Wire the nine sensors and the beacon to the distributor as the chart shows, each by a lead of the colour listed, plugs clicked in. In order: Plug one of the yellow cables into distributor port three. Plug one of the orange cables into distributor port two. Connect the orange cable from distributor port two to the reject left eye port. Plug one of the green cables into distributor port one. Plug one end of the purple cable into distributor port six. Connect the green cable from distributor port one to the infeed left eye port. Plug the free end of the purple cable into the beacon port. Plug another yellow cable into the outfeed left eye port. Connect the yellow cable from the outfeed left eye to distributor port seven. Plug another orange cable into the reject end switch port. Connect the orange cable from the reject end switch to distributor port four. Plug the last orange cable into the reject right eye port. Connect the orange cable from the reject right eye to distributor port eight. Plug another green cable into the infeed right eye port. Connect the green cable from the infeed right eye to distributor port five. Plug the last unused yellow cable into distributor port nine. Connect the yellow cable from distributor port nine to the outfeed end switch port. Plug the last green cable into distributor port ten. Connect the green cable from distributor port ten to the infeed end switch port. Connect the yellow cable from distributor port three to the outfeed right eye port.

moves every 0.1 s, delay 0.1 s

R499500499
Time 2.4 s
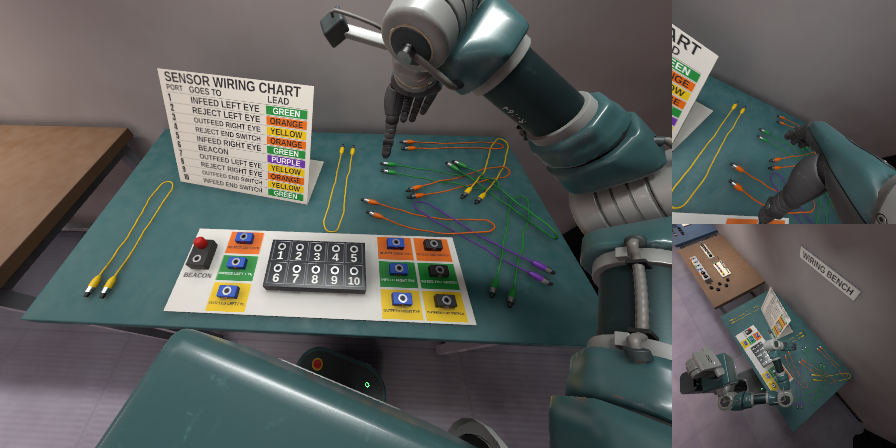C557 R527566345500600500533500594096t515488623i521606624m504606625r487607622l472604602e587552290 E519556

Rm500498500
Ri498500500m500481499r500489501l500498501
Ri496500500m500456485r500458494l502476507
Ri495500500m502445462r502437467l506446496
Rm502458456r503449447l507439468
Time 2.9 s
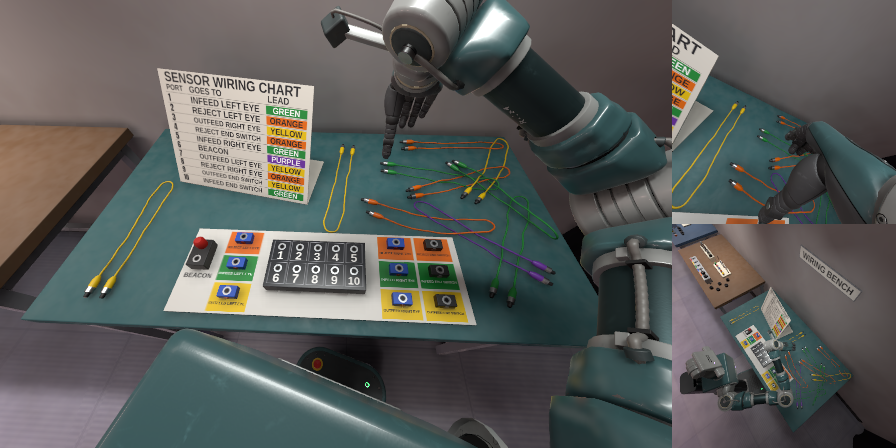C557 R527567345500600499533501594086t515488623i518605624m504573618r487578620l473590608e587552290 E519556

Ri498500500m502482468r502476456l505461455
Rr501496479l501489465
Rm500499494l500501483
Rm500500496r500500498
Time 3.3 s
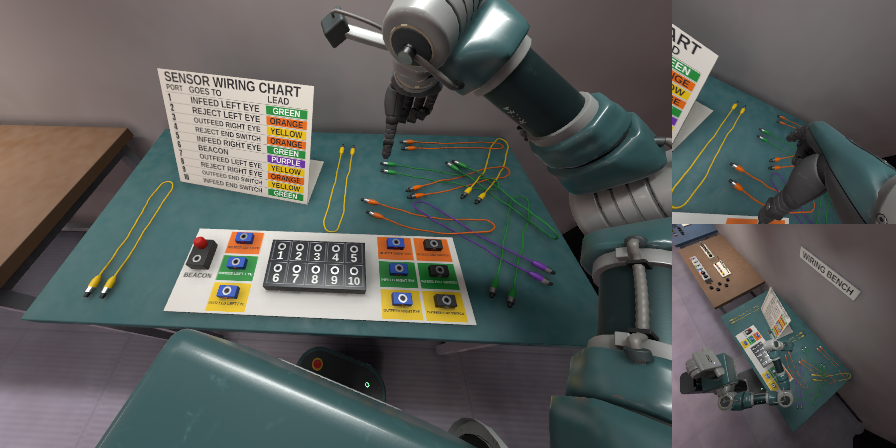C557 R527567345500600499533501594071t515488623i516605624m506544578r490539570l478539564e587552290 E519556

R498499499r500501496l501500497
R498498499e498501501
Rr500500498e498503501
Rr500500499e498506501
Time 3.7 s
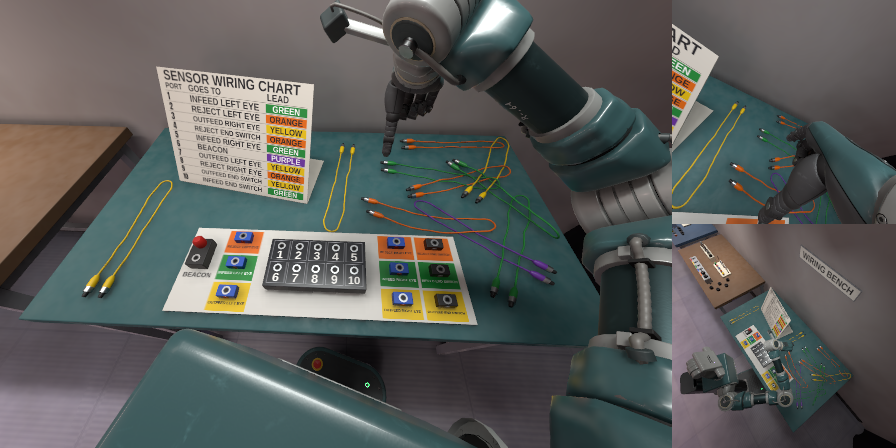C557 R527564345500600499533501594072t515488623i516605624m506544575r490540567l479539560e587550290 E519556

Re498506501
Re496507502
Re496508502
Re497508501
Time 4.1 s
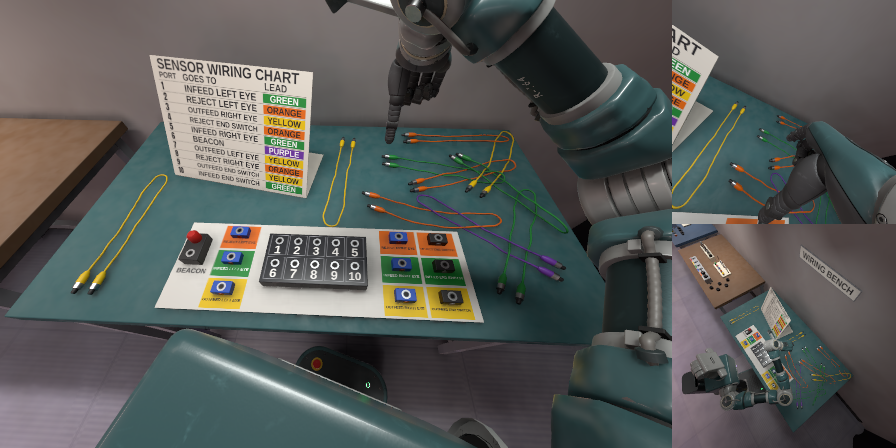C557 R527558345500600499533501594072t515488623i516605624m506544575r490540566l479539560e586546291 E519556

R499500499e498506500
Re498506500
hold
R498500500
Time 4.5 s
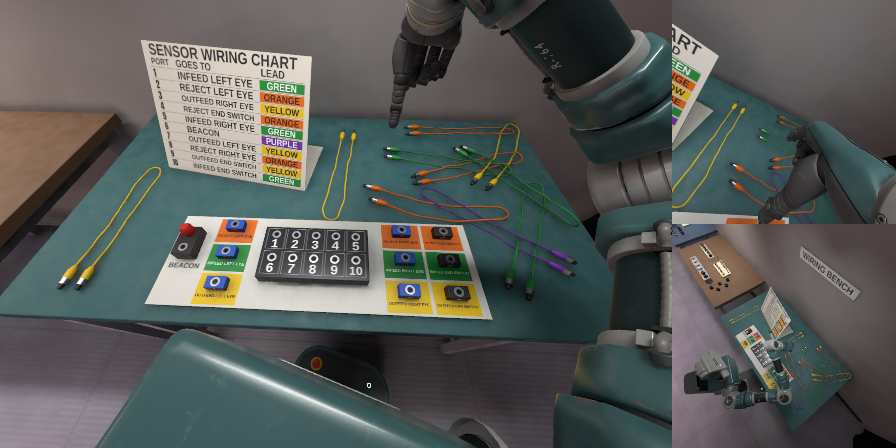C557 R527551345500600499533501594072t515488623i516605624m506544575r490540566l479539560e585542291 E519556

hold
hold
hold
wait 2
R497500499
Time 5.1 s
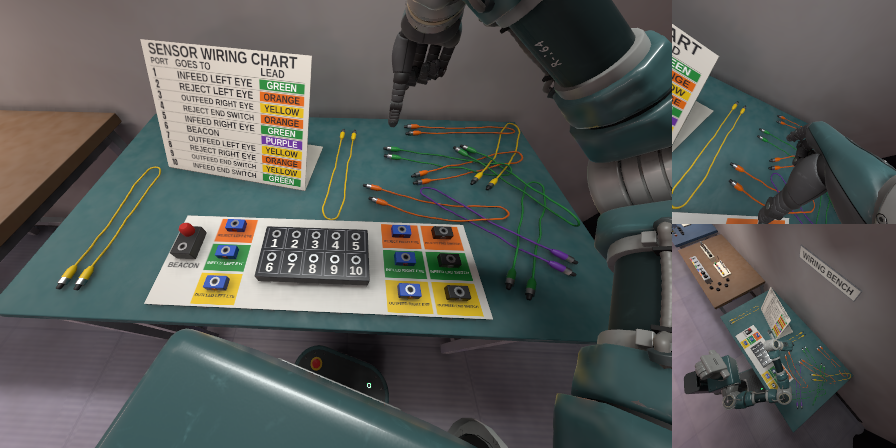C557 R527551345500600499533501594072t515488623i516605624m506544575r490540566l479539560e585542291 E519556

R495501498499500502500
R492503497499500504500e503500498
R490505495498500506500e504498497
R488505493497500508500e505496496
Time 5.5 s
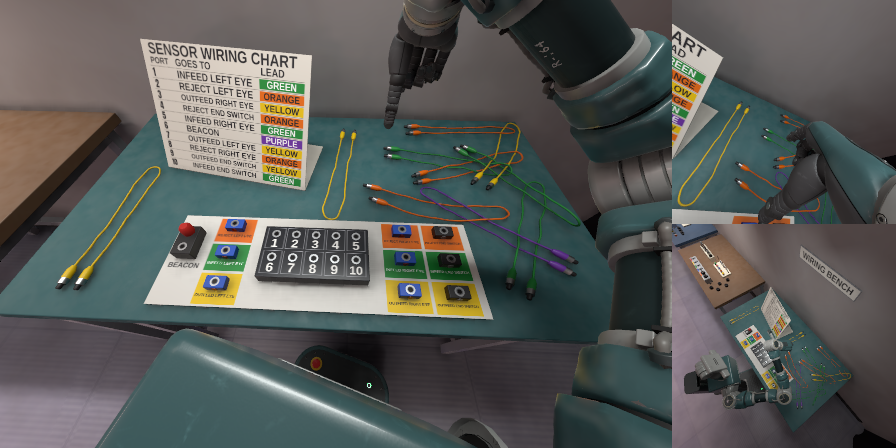C557 R525552344496600498533503594072t515488623i516605624m506544575r490540566l479539560e585542291 E519556

R485505492496500509500e505496496
R482506490495501511500e504494496
R479508488493502514500e505493495
R477508485491503516500e506492494
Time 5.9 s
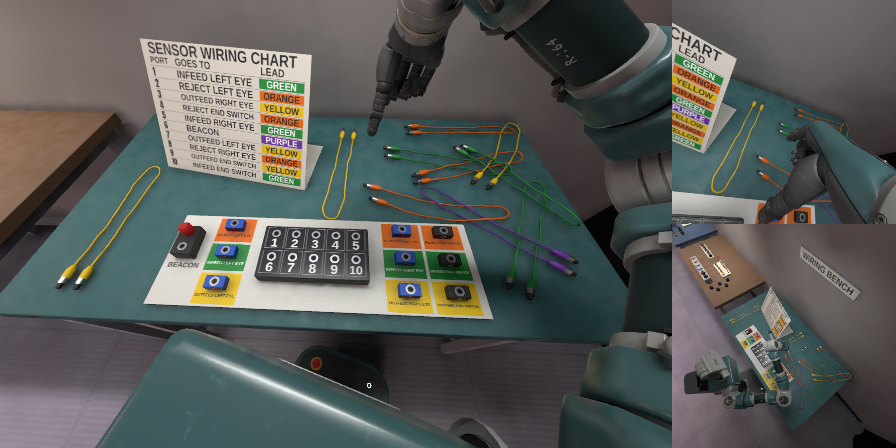C557 R517555340480598491533515593072t515488623i516605624m506544575r490540566l479539560e586540289 E519556

R477507482489504517500e508494493
R476506479487506519500e508492492
R475504477484509520500e507491492
R474501476481511521500e508491491
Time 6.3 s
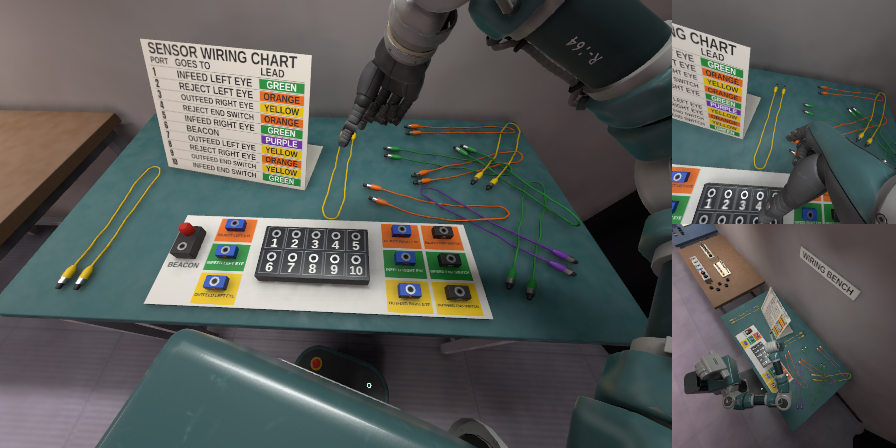C557 R506558331454586478533540586072t515488623i516606624m506544575r490540566l479539560e590536286 E519556

R474498475478514522500e508491491
R475494475475517523500e510491489
R476490476473519523500e510491488
R478485478470521523500e509491488
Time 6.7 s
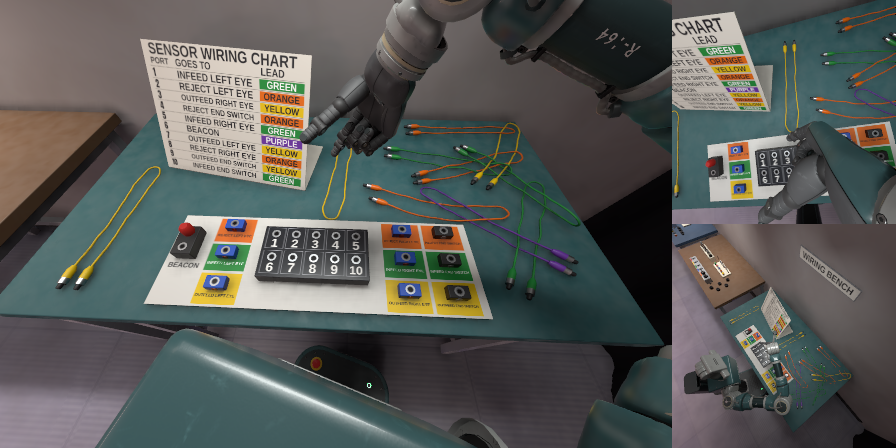C557 R494555321423555468530576558072t515488623i516606624m506544575r490540566l479539560e593532282 E519556

R480481482467523522500e509491488
R482478488464525522500e509492488
R483473494462526523500e509494488
R485469501461526523500e508493488
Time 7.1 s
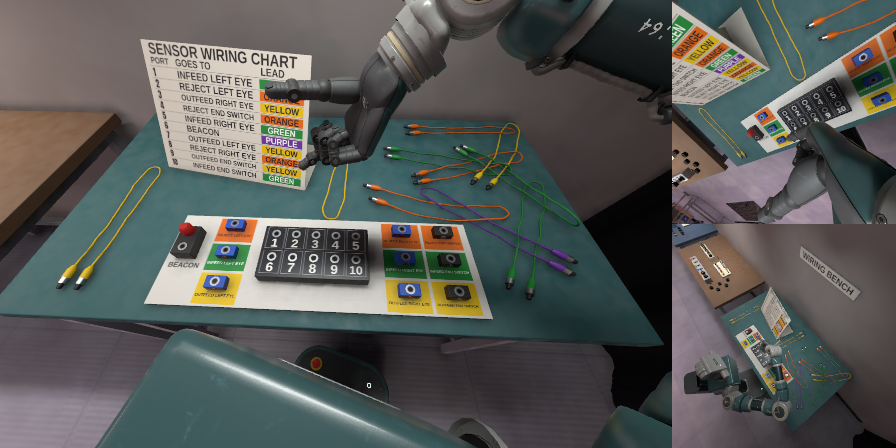C557 R485545315402511484511599503072t515488623i516606624m506544575r490540566l479539560e597527277 E519556

R487467509462526523500e506493490
R489465517463525524500e505495492
R492465524464524526500e503497495
R495466531467525526500e501498497
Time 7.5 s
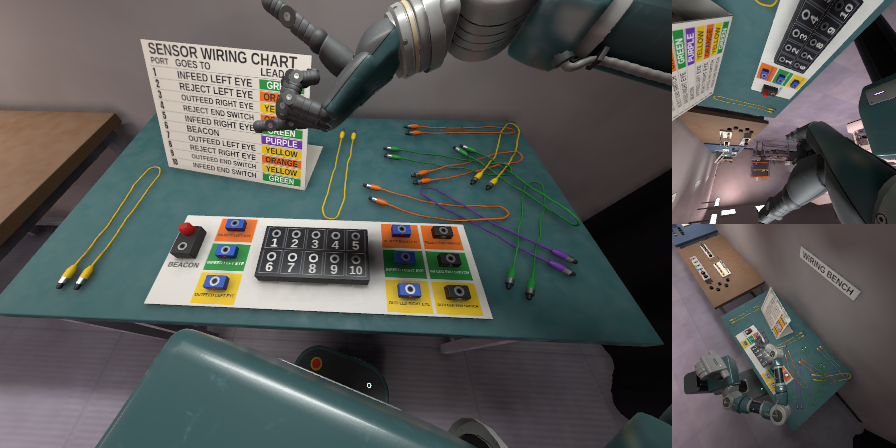C557 R481529322406478526468582453072t515488623i516606624m506544575r490540566l479539560e599524273 E519556

R499469536469525524500e499499500
R502475540471525522500e498500502
R505483542473525520500e497500504
R508492542474525518500e496501506
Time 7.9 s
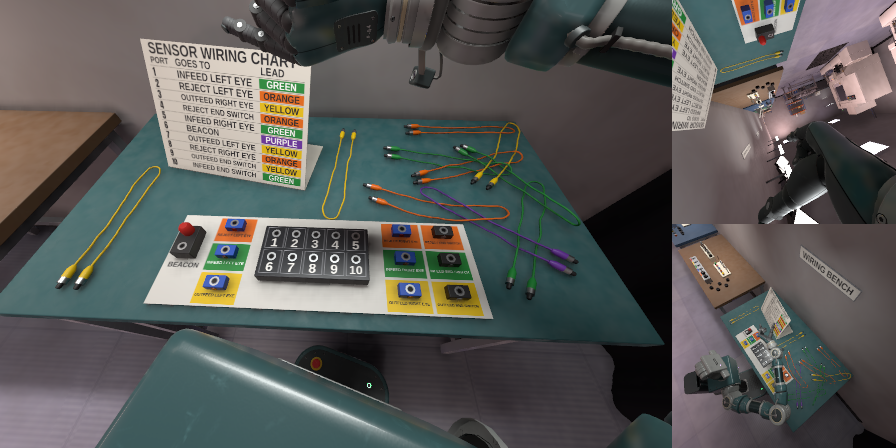C557 R482516340434473570426538445072t515488623i516606624m506544575r490540566l479539560e598522272 E519556

R511501539475525515500
R513510534475524511500
R514517529475522508500e494500506
R513523522475520505500e494500506
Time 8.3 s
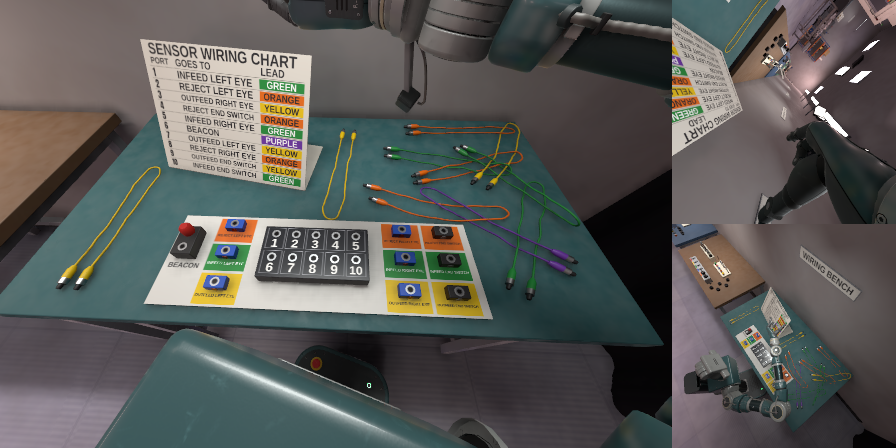C557 R490519358469495595405503469072t515488623i516606624m506544575r490540566l479539560e596522275 E519556

R512528516476518503500e494501506
R511530510477516501500e494500505
R510530504478514499500e494499505
R509528499480512498500e495499504
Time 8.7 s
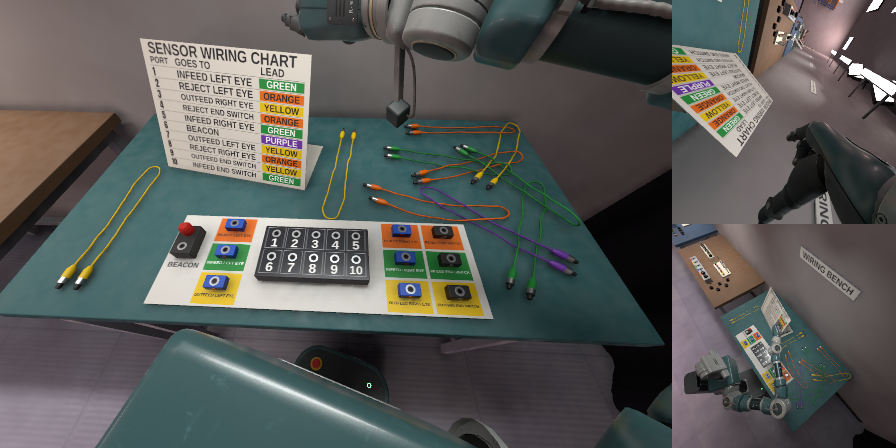C557 R497533364493530595400492495072t515488623i516606624m506544575r490540566l479539560e593521277 E519556

R507526496482510498500e496500504
R505523494484509498500e495499504
R504519493486507498500e496499503
R503515493488505498500e497499502
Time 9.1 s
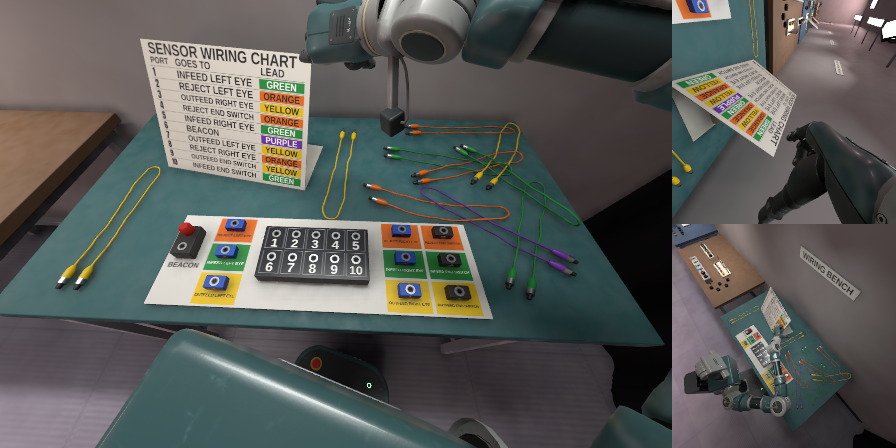C557 R501545362508554584401496512072t515488623i516606624m506544575r490540566l479539560e592521279 E519556

R503511494491504498500e498500502
R501508495494503499500
R499505497
hold
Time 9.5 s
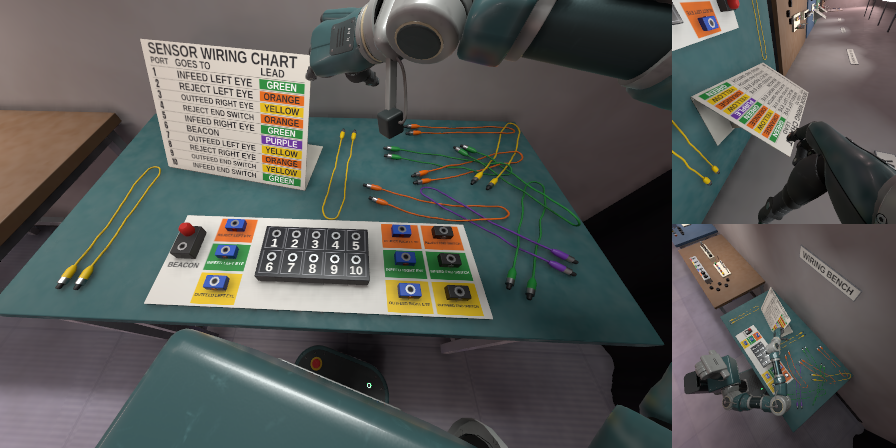C557 R502550360513563576401499517072t515488623i516606624m506544575r490540566l479539560e591521280 E519556

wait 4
R498499498
R497499498
hold
hold
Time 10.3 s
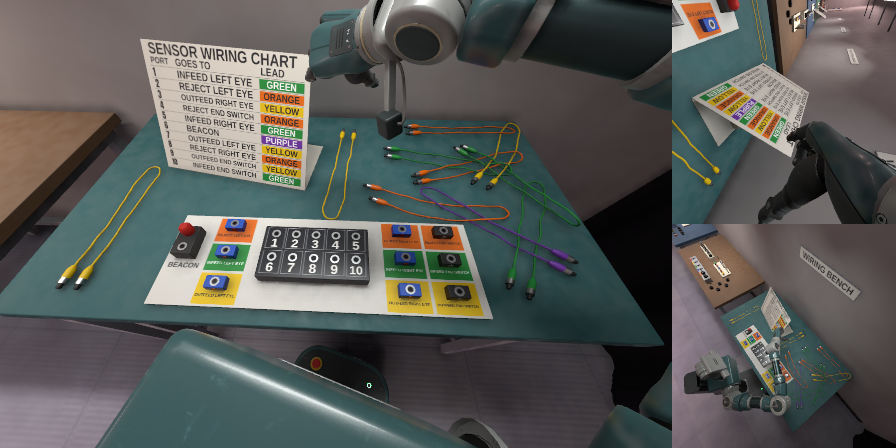C557 R502550359513563576401499517072t515488623i516606624m506544575r490540566l479539560e591521280 E519556

R499502500
R499514502t500506501i500495501
R499528507499500499500t500511501i500489501
R500538523t500511501i500489501
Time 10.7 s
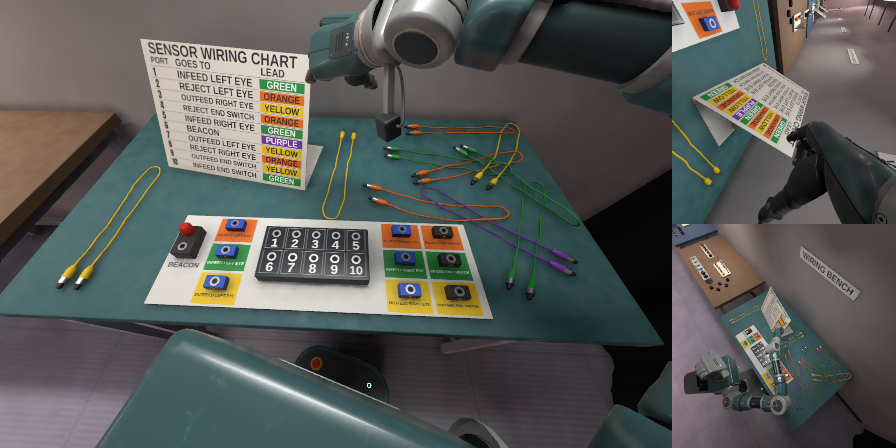C557 R502553360513563577401500517070t515489623i516604624m506544575r490540566l479539560e591522280 E519556

R500543538500500500500t500512500i500488500e489525519
R501543547t500513500i500486500
R501541549t500513500i500487500
R501540549t500513500i500487500
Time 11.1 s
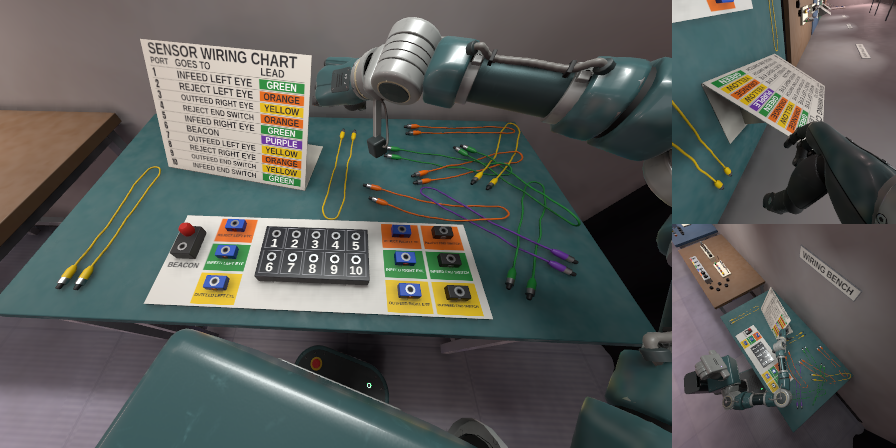C557 R503571375513564576401500517046t515505624i516588625m506544575r490540566l479539560e586532288 E519556

R501539549t500512500i500488500
R502539548t500510500i500488500
R502539545t500509500i500490500
R501536539t500509500i499496500
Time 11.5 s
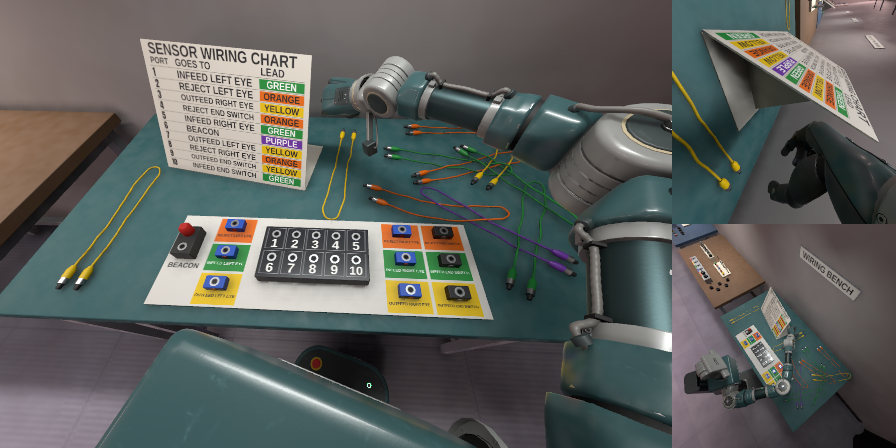C557 R504588396513564576401500517023t515520624i516572625m506544574r490540566l479539560e575545296 E519556

R501531531t500503500i499497500
R501525521t500503500
R500520512t500503499i500495499l500500499
R499511504t501511497i502488497m500500497r500500497l500500498
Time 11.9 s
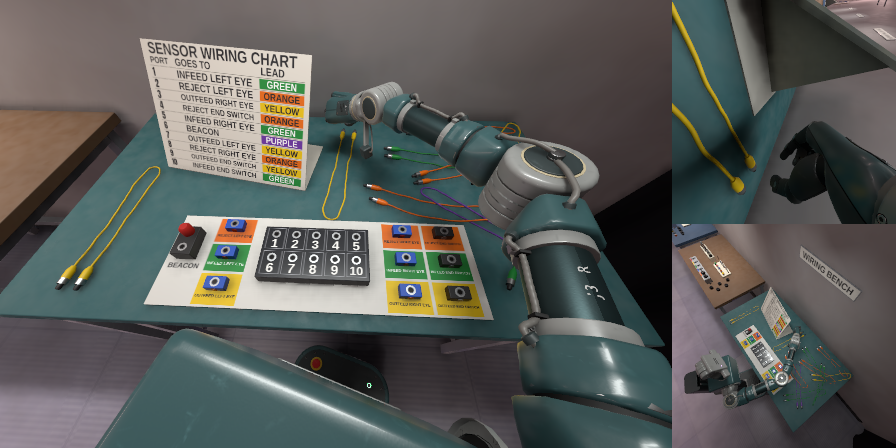C557 R505603410513564576401500517014t515526624i515567625m506544574r490540566l479539560e564559301 E519556

R500503500t500502500i500497500m500500499r500500499l500500499
Rt500507499i501494499m500500498r500500498l500500499
Rt499495502i499507502m500500502r500500501l500500501
Ri499505501
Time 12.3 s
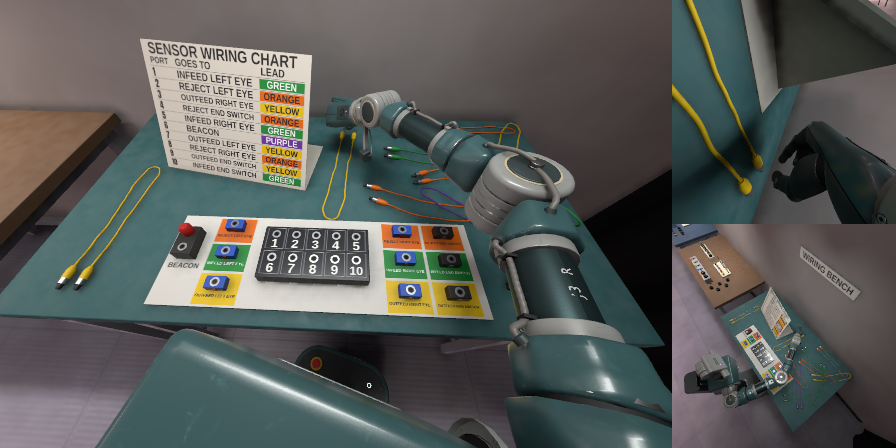C557 R505606412513564576401500517005t516532623i516560624m506544573r490540565l479539558e562562302 E519556

hold
Rt500498500r500500501
hold
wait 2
R500512497500500503500
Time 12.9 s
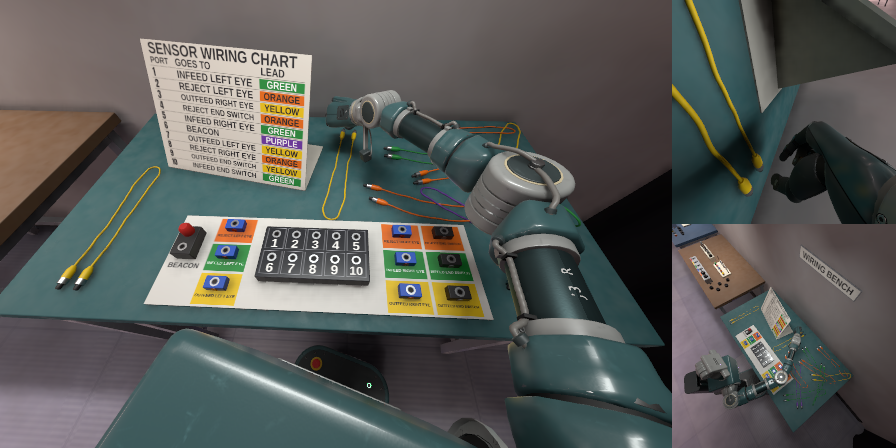C557 R505606412513564576401500517010t515528624i515564625m506544575r490540566l479539559e562562302 E519556

R501524496501500506500
R502526497e500522496
R501519498501500502500e497514499
R499511498
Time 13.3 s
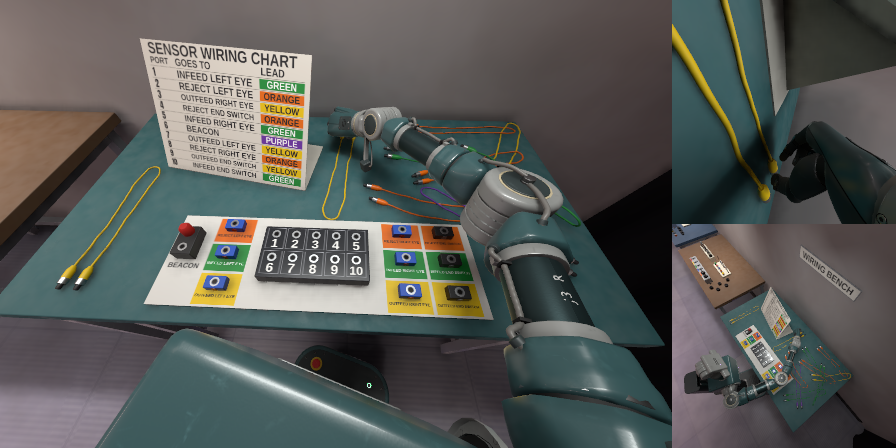C557 R505613411510564577402495517011t515528624i515564625m506544575r490540566l479539559e562569300 E519556

hold
hold
Rt504499500
hold
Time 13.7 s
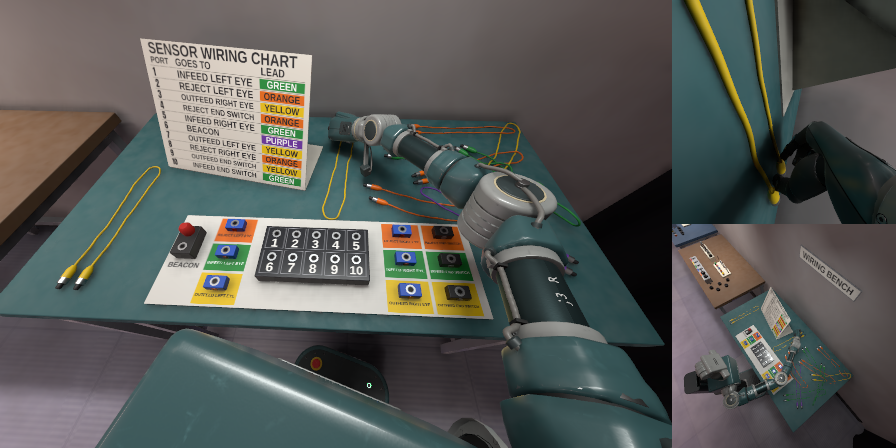C557 R506616411509563577402494517010t512529624i515564625m506544575r490540566l479539559e562570300 E519556

R499500499
R498500500t504502501i500497500
Rt503504501i501495500
R499500499
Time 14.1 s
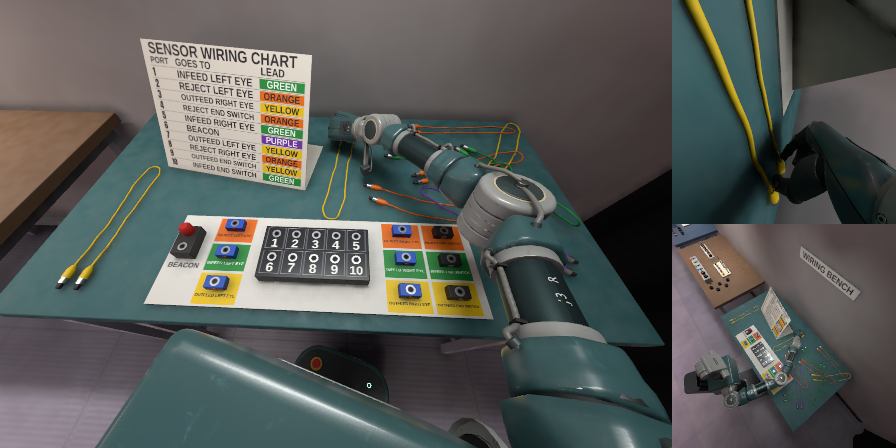C557 R506616412509563577402494517010t513528624i515564625m506544575r490540566l479539559e562570300 E519556

Rt502506500i501495500
Rt502507500i500495500
R498500498i500497500
Rt502505498i500495498m500500499r500500499
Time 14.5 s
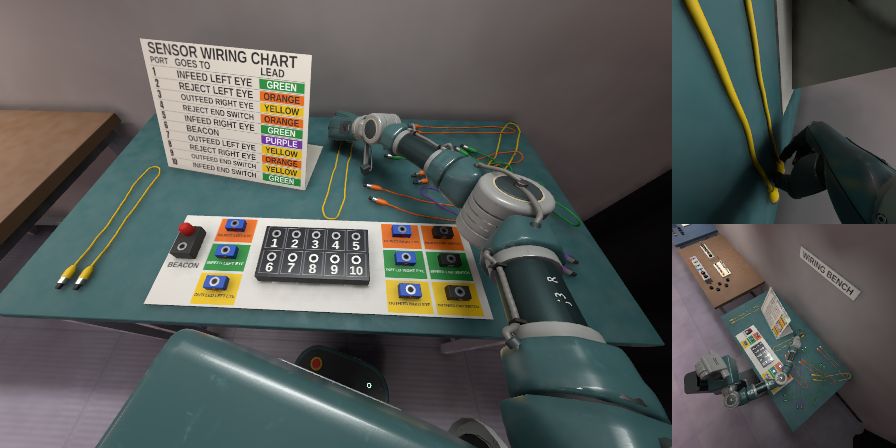C557 R506616412509563577402494517004t513532625i516559626m506544574r490540566l479539559e562570300 E519556

Rt503510496i501491496m500500497r500500497l500500498
Rt503514495i502487495l501500497
Rt503510497i501492497m500500497r500500497
Rt503506499i501495499m500500497r500500497l501501497
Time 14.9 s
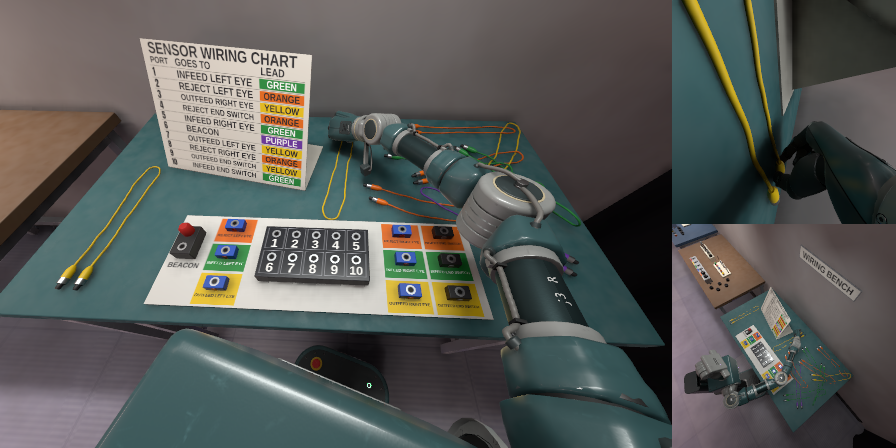C557 R506616412509563577402494517002t513533624i516558625m506544572r490540564l479539558e562570300 E519556

Rm500500497r500500497
Rm500500497l500500498
Rt502508498i501492498m500500497r500501498l500501498
Rt503514496i502487495m500500497
R499498498t504520493i504481492m500500497r500501498l500501498
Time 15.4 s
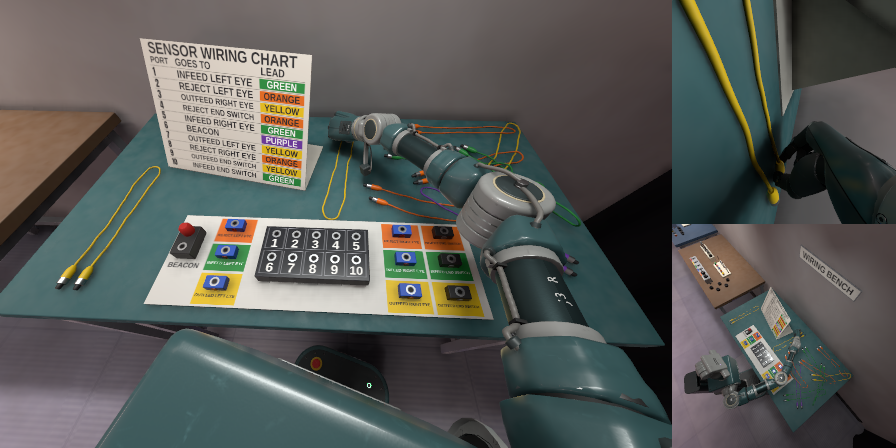C557 R505616411509563577402494517003t513533625i516558626m506544568r490540560l479540554e562570300 E519556

R499489496498500500500t503513496i502488495m500500497r500501498l500501498
R498479491496500500500i501489496m500500497
R496467479491502502500m500501498r499501498
R495460467486504503500l500500499
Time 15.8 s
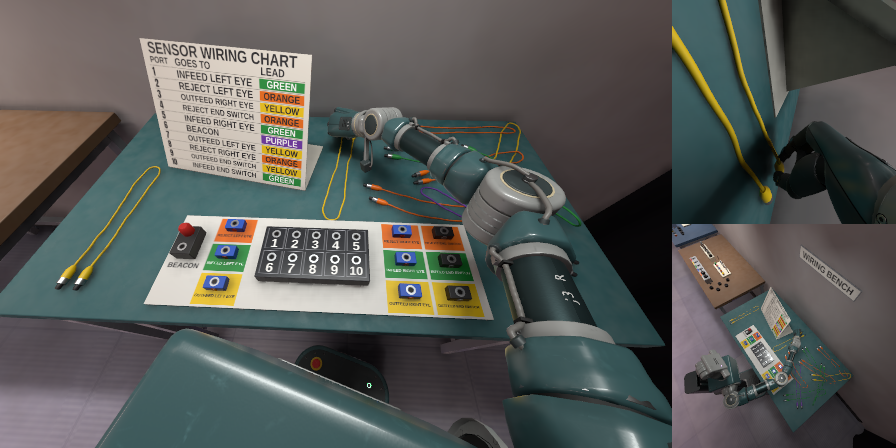C557 R505611410509566575402494517002t513534624i517558625m506544564r490541558l478542552e564566300 E519556

R494459457481505504500t503513496i501487495r499501499
R492462451477506505500t504516495i502484494r500501499e517459492
R492465448476506506500t504519493i503482492e514461491
R491467447475506507500t503521492i503480491e513470490
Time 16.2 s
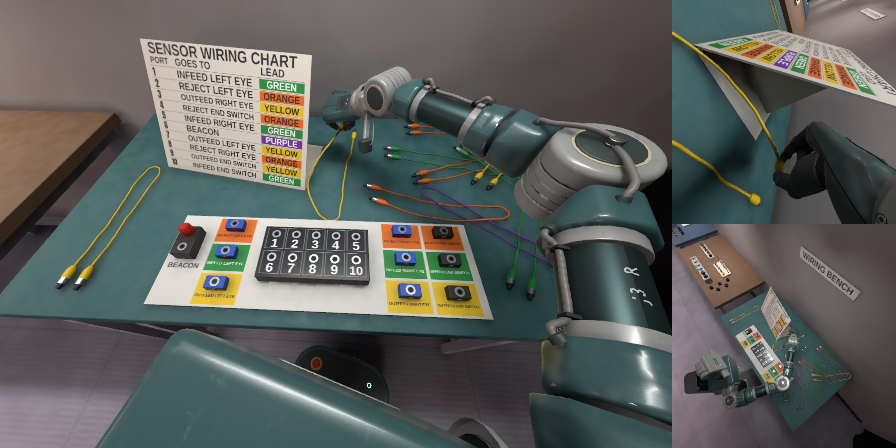C557 R503596392509583555404493526003t514534624i516558625m506545563r490542556l478542551e573548298 E519556

R491471445474506508500t504524491i503477490e512480491
R491473445474505508500t505526489i504475488e511483491
R491476444474505508500t505526489e512487490
R491477443474505509500e513491490
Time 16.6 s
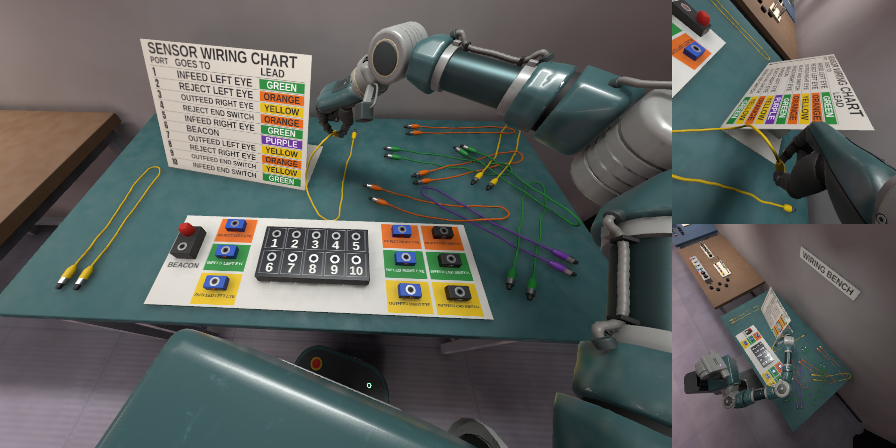C557 R500583368502598521407494537002t514534624i516558625m506545563r490543556l478542551e579536293 E519556

R491480443474505510500e515496490
R490484443474505511500e516501490
R489489442474505511500e517506490
R488495442474505512500e518512490
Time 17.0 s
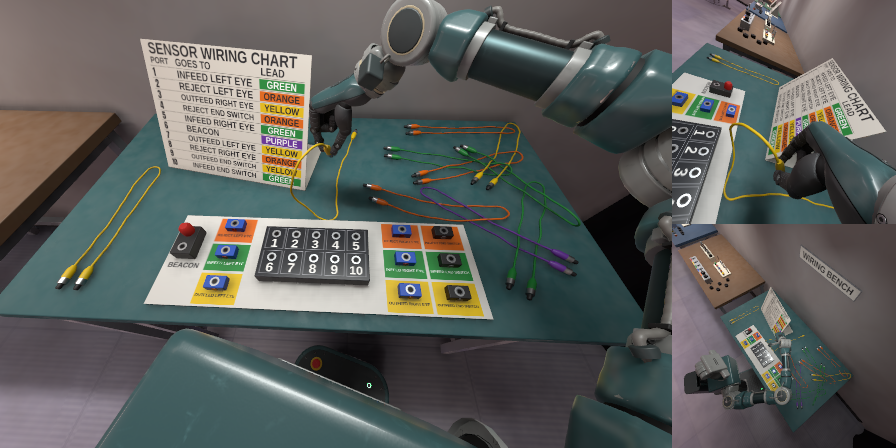C557 R496575342488598484411497546002t514535624i516558625m506545563r490543556l478542551e586533288 E519556

R486508446475504512500e517521492
R486522456478504511500e514529495
R490532479485503508500e506534501
R494536501492501505500t503522492i504478490m500500499e499530505
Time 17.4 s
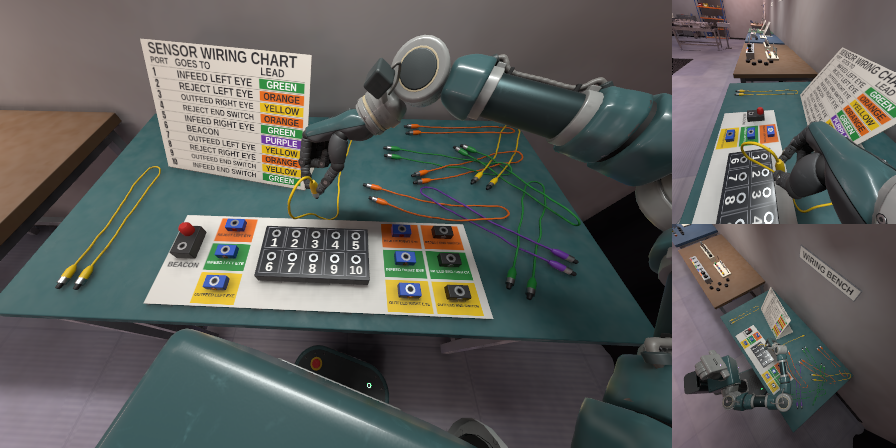C557 R490577318470583453415500553002t514535624i516558625m506545563r490543556l478542551e593541285 E519556

R497531512496500503500t503519493i504480492
R499521513t503516494i503483493r500501499
R500510507t503514496i499485494
R499503501t505510497i496489495
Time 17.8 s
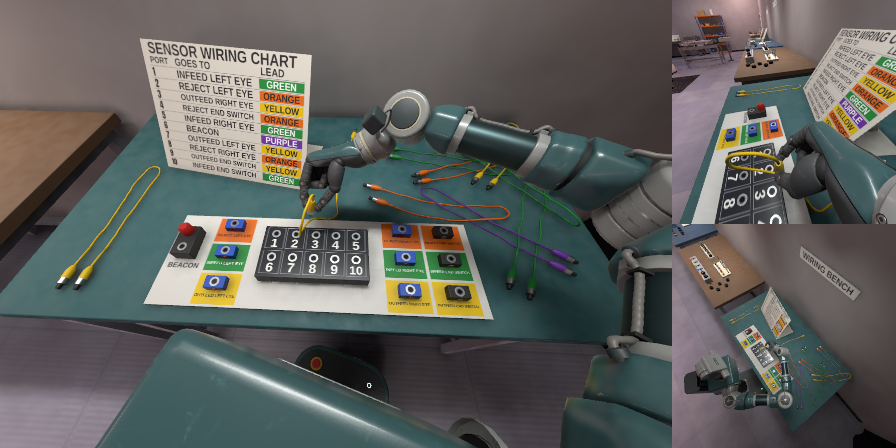C557 R489590321465577447416500554001t512535624i521557625m506545562r490543556l478542551e592551286 E519556

Rt506511497
Ri502489496
hold
hold
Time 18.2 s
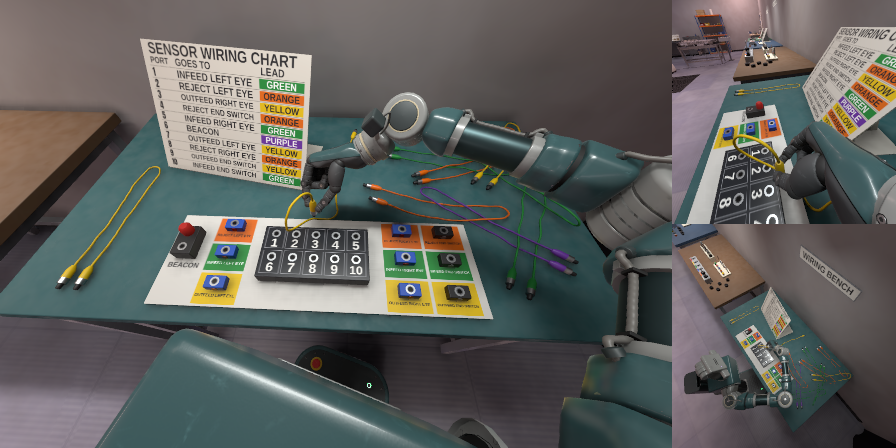C557 R489591322466577447416500554003t514533624i516558625m506545562r490543555l478542551e592552287 E519556

R499500500
hold
R498500500t501513496
hold
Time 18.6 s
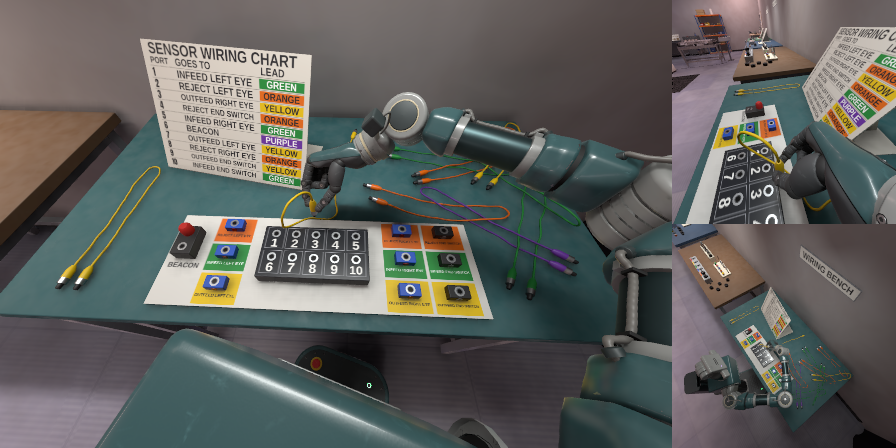C557 R489591322466577447416500554003t515533624i516558625m506545562r490543555l478542551e592552287 E519556

hold
hold
hold
R501500499500506500500
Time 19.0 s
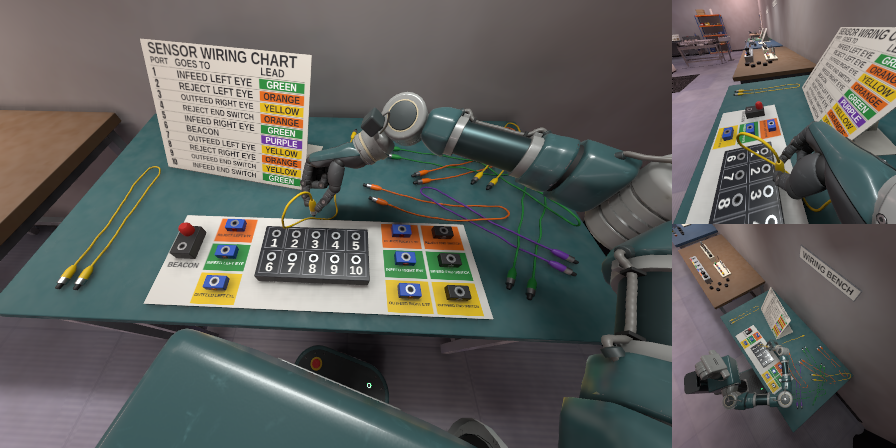C557 R488591322466577447416500554003t514533624i516558625m506545562r490543555l478542551e592552287 E519556

R504501498500512500500
R506501497500517500500
R505502496500519500500
R504501497500518500500e511476486
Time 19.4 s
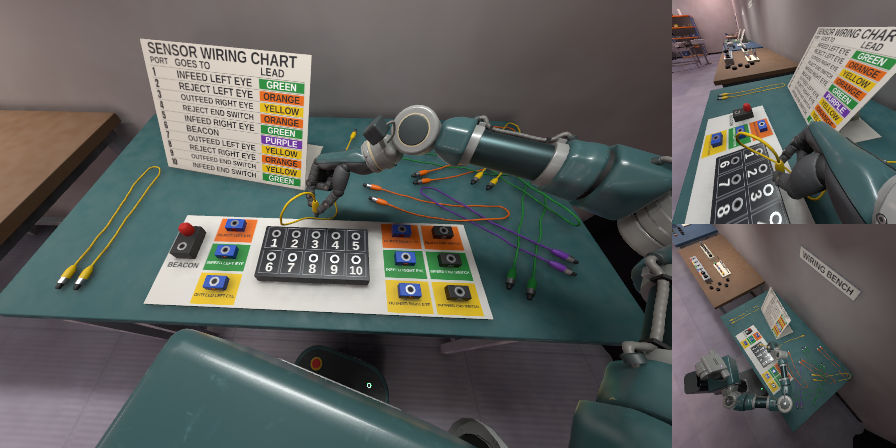C557 R490592322456577455428500569003t514533624i516558625m506545562r490543555l478542551e596549283 E519556

R503501498500515500500
R502501498500512500500t501512496
R502501498500509500500
R501500498
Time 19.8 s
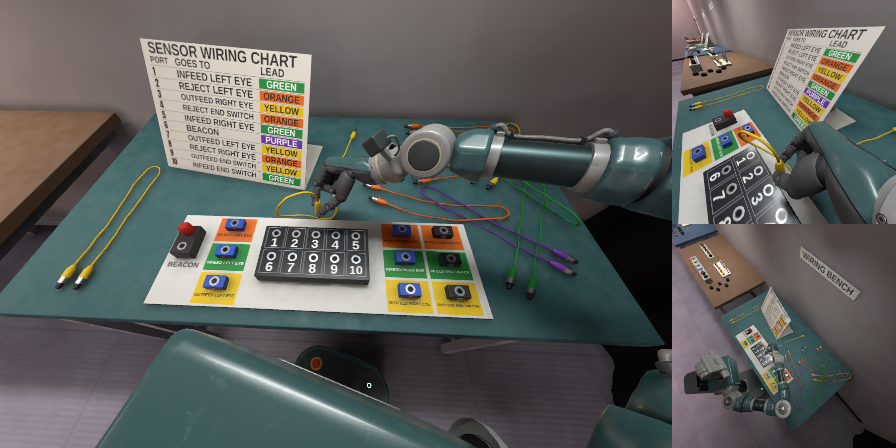C557 R492592321447577465444500583003t514533624i516558625m506545562r490543555l478542551e600539278 E519556

hold
hold
hold
R496501494
R494503488
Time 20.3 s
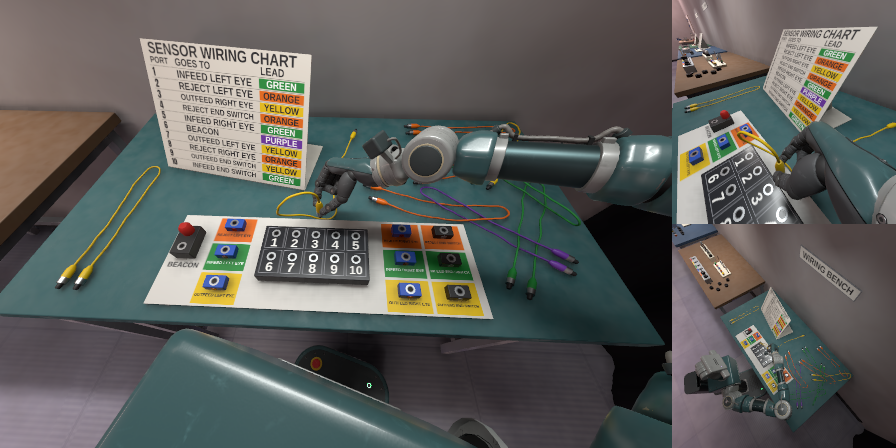C557 R492592321446577466446500584003t514533624i516558625m506545562r490543555l478542551e600536277 E519556

R493503486
R493504487
R495507490
R497510493
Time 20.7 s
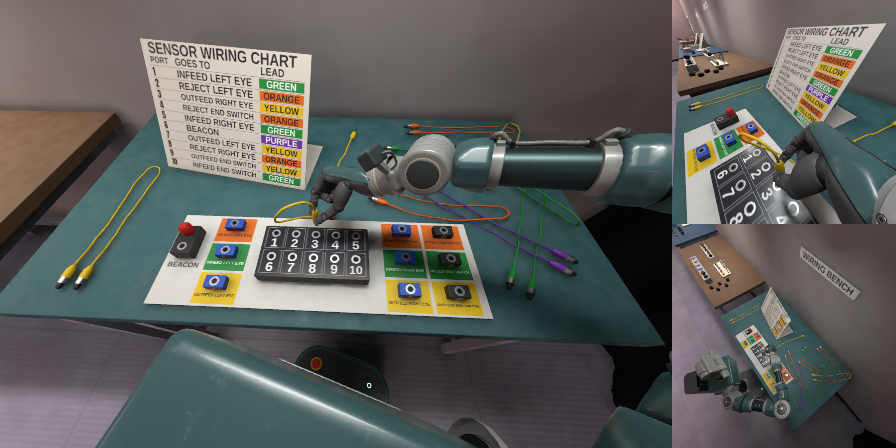C557 R490593316446577466446499584003t514533624i516558625m506545562r490543555l478542551e599533277 E519556

R498509496
R498507498
R498504499
hold
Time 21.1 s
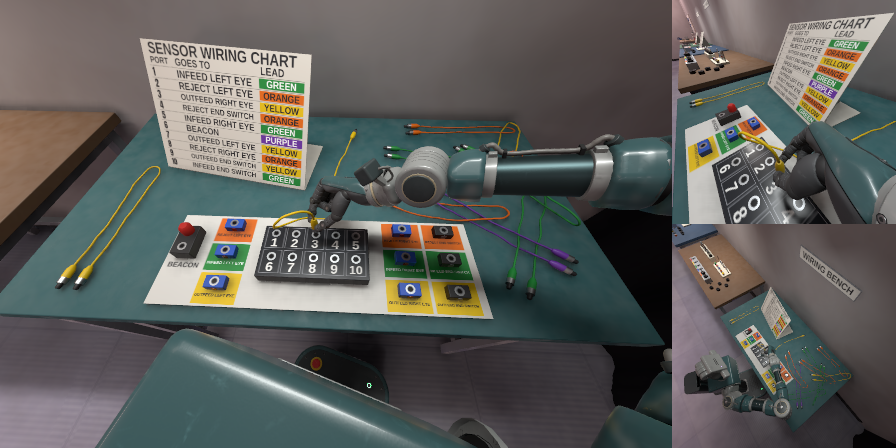C557 R490597314446577466446500584003t514533624i516558625m506545562r490543555l478542551e599533277 E519556

hold
Rt500512497
hold
R499501499
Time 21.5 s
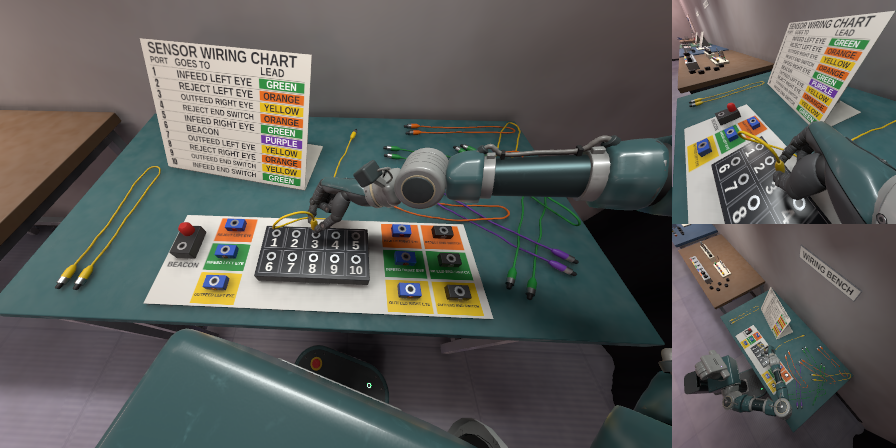C557 R489598315446577466446500584003t513533624i516558625m506545562r490543555l478542551e598533277 E519556

hold
R499502499
R499503499
R499505500e497497502
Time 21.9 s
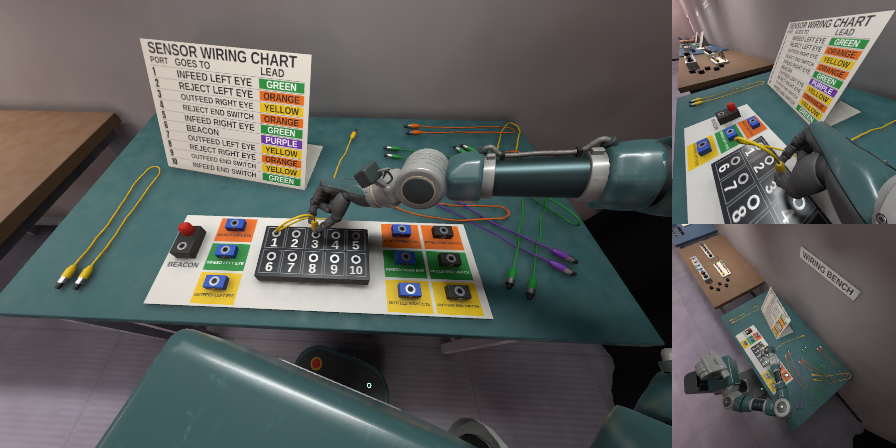C557 R490598314446577466446500584003t512533624i516558625m506545562r490543555l478542551e599533278 E519556

R498506499t503512496e498498502
Re500502501
hold
Rt503515496i502486495
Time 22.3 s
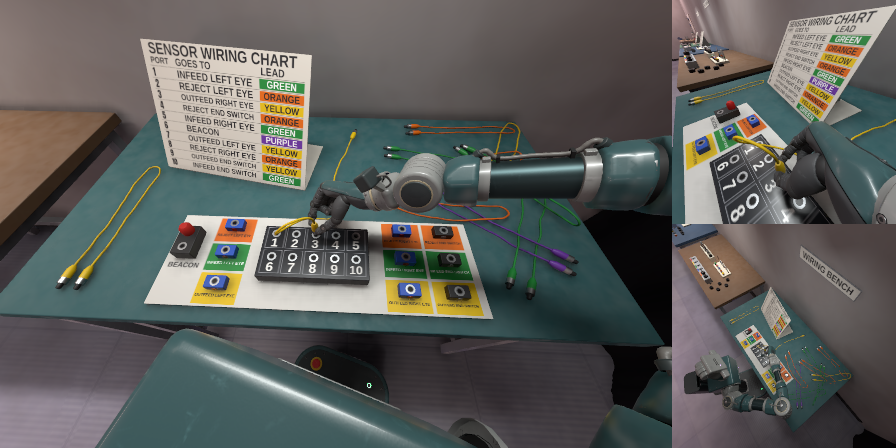C557 R490600315446577466446499584003t512534624i516558625m506545562r490543555l478542551e598533278 E519556

Rt503517494i503483493
Rt504521492i504480491
R499502499t504524491i504477490
R499502500t504521492i501480491
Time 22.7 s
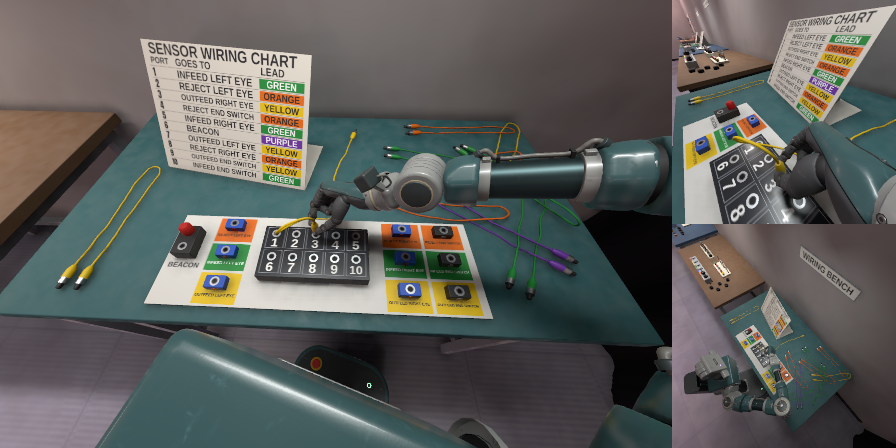C557 R490600314446577466446500584002t512534624i519557625m506545562r490543555l478542551e598533278 E519556

R498501500500501500500t506512497i495488496
Rt510511497i498489496
Rt511516495i501487495
Rt510520493i502484493
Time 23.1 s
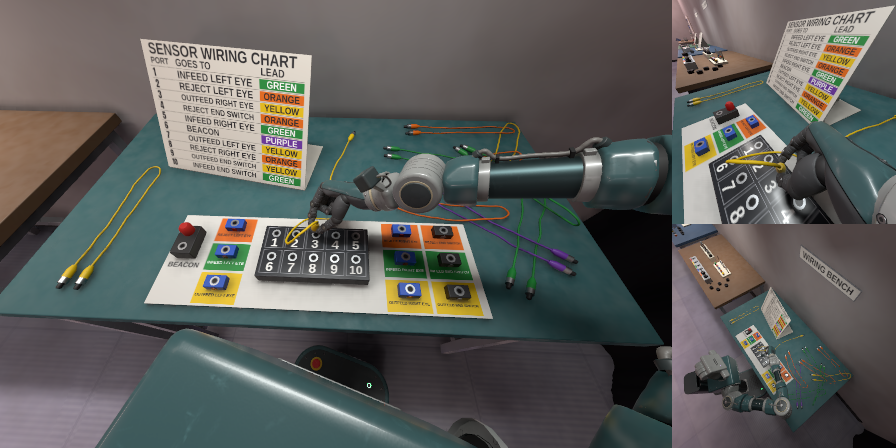C557 R489600315446577467447499585002t509533624i517556625m506545562r490543555l478542551e597532279 E519556

Rt508523492i503482492
Rt508525490i503480491
Rt509528489i504478490
R499500498i502477489
